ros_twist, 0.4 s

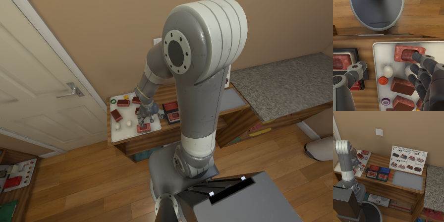R 397 97 106, 0 -1 -100, 13 99 -1, 106, tips 0 -65 176, 30 63 178, 0 64 178, -30 63 178. Base. Camera 5 133 789, 51 -19 -84, -34 -94 0

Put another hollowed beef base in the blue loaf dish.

twist: {linear: {x: -0.006, y: 0.146, z: -0.054}, angular: {x: 0.00, y: 0.00, z: -0.06}}
gripper: {position: 0.106}
thumb: {thumb_x: 0.000, thumb_y: 0.000, thumb_z: 0.000}
index: {index_x: 0.000, index_y: 0.000, index_z: 0.000}
middle: {middle_x: 0.000, middle_y: 0.000, middle_z: 0.000}
ring: {ring_x: 0.000, ring_y: 0.000, ring_z: 0.000}
cmd_vel: {linear: {x: 0.000, y: 0.000}, angular: {z: 0.000}}
